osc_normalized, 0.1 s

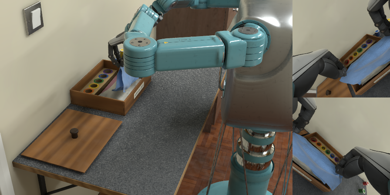R 526 -63 201, 0 0 -100, 100 0 0, 0, tips 15 40 124, 22 47 124, 4 47 126. L 528 118 200, 0 0 -100, -100 0 0, 0, tips 13 -40 125, 21 -48 125, 4 -49 126. Base. Camera -27 1277 845, 31 -79 -53, -93 -37 1

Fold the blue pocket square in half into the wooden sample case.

[0.018, 0.000, -0.016, 0.000, 0.000, 0.000, 1.00, 0.000, 0.000, 0.000, 0.000, 0.000, 0.000, 0.000, 0.000, 0.000, 0.008, 0.002, -0.016, 0.000, 0.000, 0.000, 1.00, 0.000, 0.000, 0.000, 0.000, 0.000, 0.000, 0.000, 0.000, 0.000, 0.000, 0.000, 0.000]
